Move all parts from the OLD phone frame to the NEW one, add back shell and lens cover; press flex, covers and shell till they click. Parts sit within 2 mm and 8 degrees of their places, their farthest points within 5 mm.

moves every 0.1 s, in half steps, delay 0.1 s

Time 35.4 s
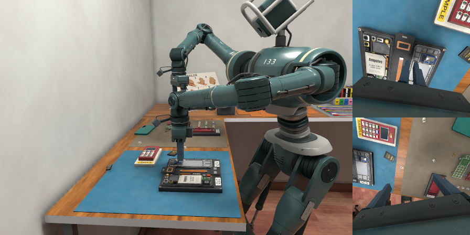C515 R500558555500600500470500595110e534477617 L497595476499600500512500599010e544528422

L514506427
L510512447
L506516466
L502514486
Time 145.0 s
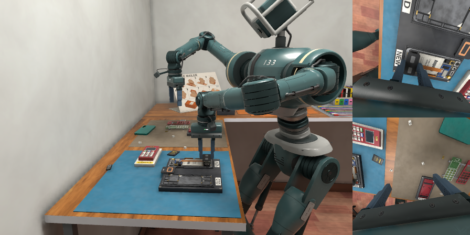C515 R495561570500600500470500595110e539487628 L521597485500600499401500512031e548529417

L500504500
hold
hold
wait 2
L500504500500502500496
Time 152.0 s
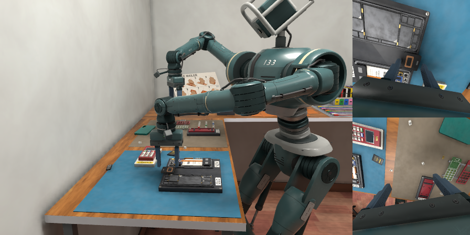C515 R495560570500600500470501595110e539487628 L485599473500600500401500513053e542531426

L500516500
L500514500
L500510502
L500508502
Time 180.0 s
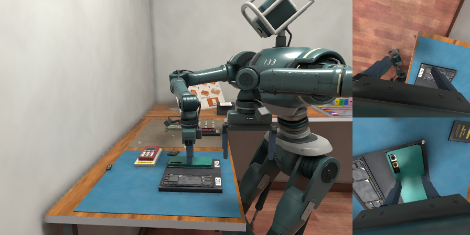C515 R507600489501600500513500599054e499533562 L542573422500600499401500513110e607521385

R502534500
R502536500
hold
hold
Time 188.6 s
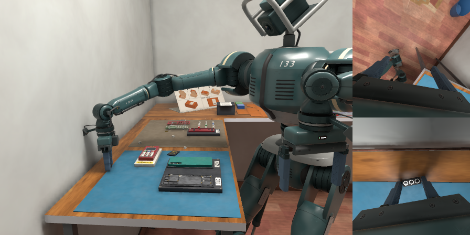C515 R428606493503600495492505600052e482535543 L565573380500600500401500486110e637521361

R500500500500500500497
hold
hold
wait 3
R500488500
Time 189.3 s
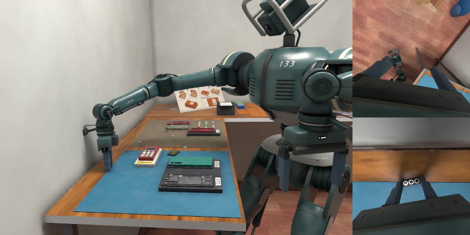C515 R428606493503600495492505600048e482535543 L565573380500600500401500486110e637521361

R500474500
R500462500
R502458498
R508466497500506500500
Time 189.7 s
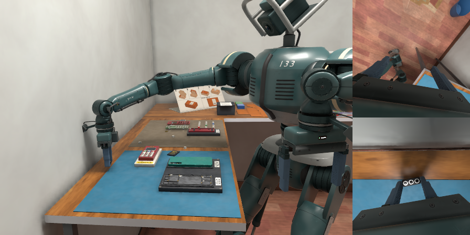C515 R428601493503600495492505600048e482533544 L565573380500600500401500486110e637521361

R519474496500516500500
R539478494500532502500
R557476492502546504500
R572474490501556506500
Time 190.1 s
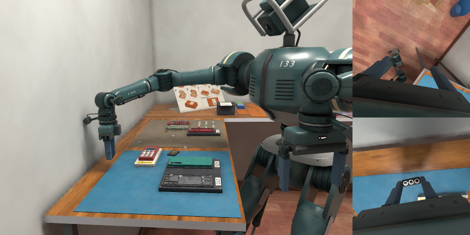C515 R432595492501600495505505600048e482530549 L565573380500600500401500486110e637521361

R580478487501562506500
R582482485504566504500
R584486486504568502500
R584492488504568502500e501486506
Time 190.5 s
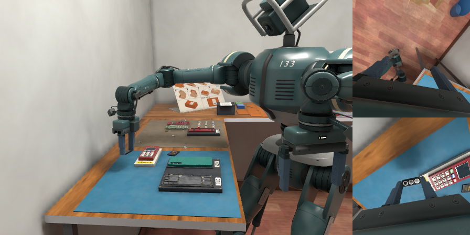C515 R449590490495600499548504587048e484527558 L565573380500600500401500486110e637521361

R586496488506570503500e498492496
R582500487506568501500e495498487
R584506486506568501500
R584510488506568501500
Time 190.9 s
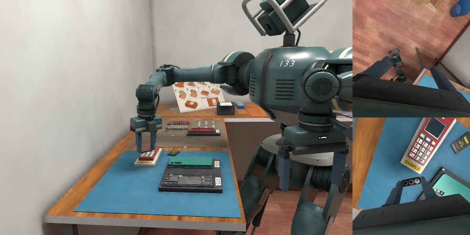C515 R468589487493600506585502553048e484526557 L565573380500600500401500486110e637521361

R584514488506568499500
R576518489506560499500
R563520491506552499500
R545520493504538498500
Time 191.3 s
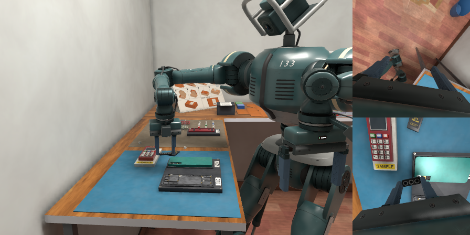C515 R485591485498599514600502507048e483528552 L565573380500600500401500486110e637521361

R527518495500524498500
R512514499500510498500
R504508500
hold
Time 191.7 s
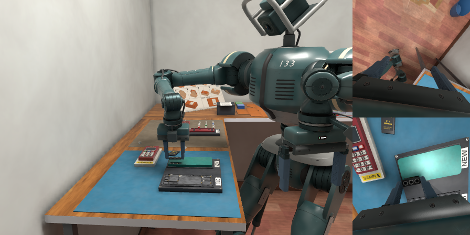C515 R492595484502599516599501487048e482530549 L565573380500600500401500486110e637521361

hold
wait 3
R500506500500500500496
R500512500500500500509
R500514500
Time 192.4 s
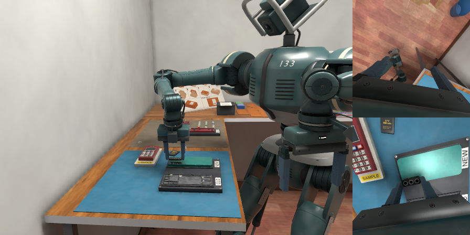C515 R492596484502599516599500487048e482531549 L565573380500600500401500486110e637521361

R500512500
R500508500
R500506500
hold
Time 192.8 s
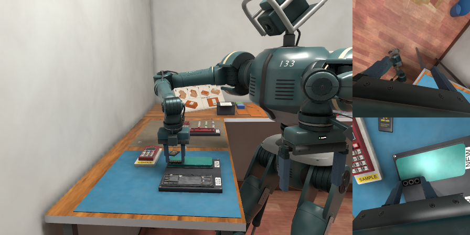C515 R492599484502599516599500487048e482532549 L565573380500600500401500486110e637521361

hold
hold
R500500500500500500510
R500500500500500500505
hold
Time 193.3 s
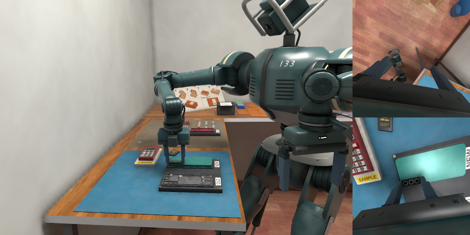C515 R492599484502599516599500487051e482532549 L565573380500600500401500486110e637521361

hold
hold
hold
R500494500486500502500
R500490500471500503500
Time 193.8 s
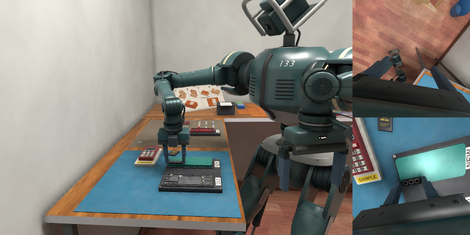C515 R492599484502599516599500487053e482532549 L565573380500600500401500486110e637521361

R500490500478500501500
R500496500
hold
R500500500500500500500
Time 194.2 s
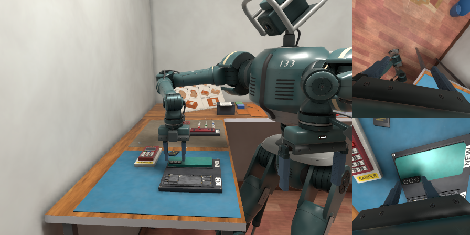C515 R492597484500600502599500487053e484532557 L565573380500600500401500486110e637521361

R500500500500500500467
R500500500
hold
hold
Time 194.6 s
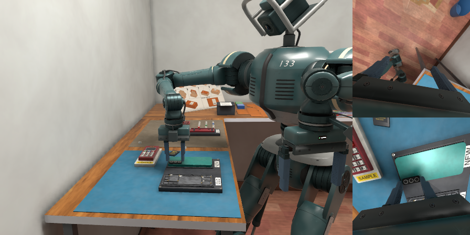C515 R492597484500600501599500487046e484532557 L565573380500600500401500486110e637521361

hold
hold
R500502500
R500506500
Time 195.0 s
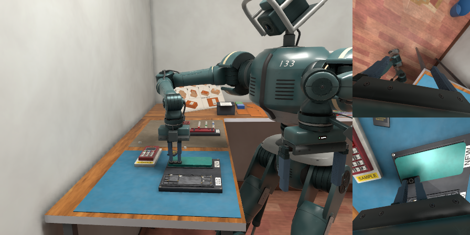C515 R492597484500600502599500487020e484532557 L565573380500600500401500486110e637521361

R500512500
R500514500
R500514500
R500520500
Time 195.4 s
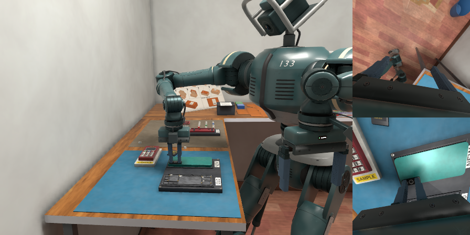C515 R492599484500600502599500487020e484532557 L565573380500600500401500486110e637521361

R500526502
R500530502
R500532502
hold
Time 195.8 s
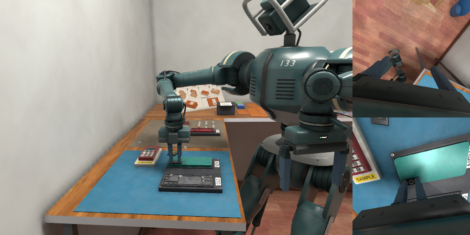C515 R492599484500600501599500487020e485533557 L565573380500600500401500486110e637520361

hold
R500516502e498496498
R500500502
R500488500
R502476500500500500540
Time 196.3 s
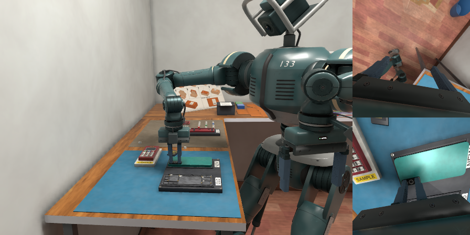C515 R492599484500600501599500487020e484532556 L565573380500600500401500486110e637521361

R506466499500500502540
R510462499500500502540
R521452496500500500540
R529440495500500498540
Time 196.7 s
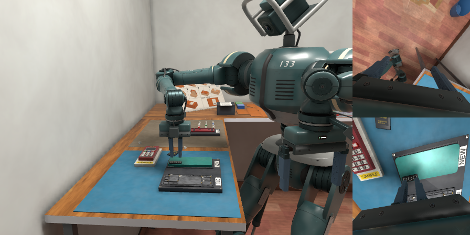C515 R494593484500600502599500487020e484529557 L565573380500600500401500486110e637521361

R535438494500500498540
R533446496500500500540
R523466497500500500540
R514486498500500500540
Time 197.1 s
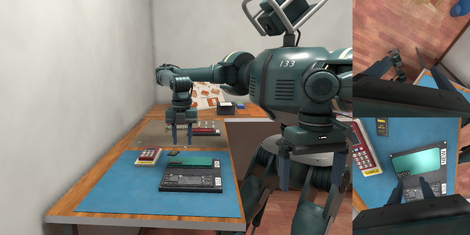C515 R500581483500600502599500487042e484525555 L565573380500600500401500486110e637521361

R506496499500500500540
R502500500500500500540
R500500500500500500537
hold
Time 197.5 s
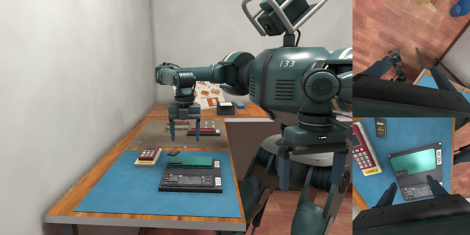C515 R502578483500600501599500487083e483524554 L565573380500600500401500486110e637521361

hold
hold
hold
hold
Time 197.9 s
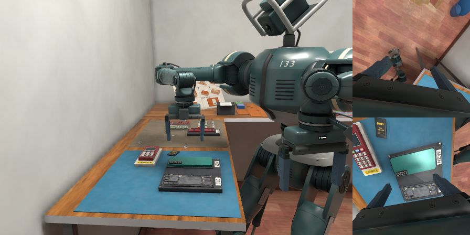C515 R502578483500600502599500487110e483524554 L565573380500600500401500486110e637521361

hold
hold
hold
hold
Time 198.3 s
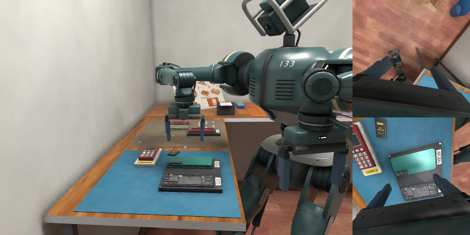C515 R502578483500600501599500487110e483524554 L565573380500600500401500486110e637521361

hold
hold
hold
hold
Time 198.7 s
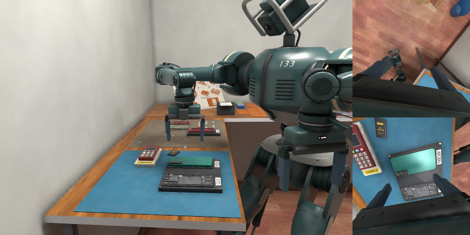C515 R502578483500600501599500487110e483524554 L565573380500600500401500486110e637521361

done
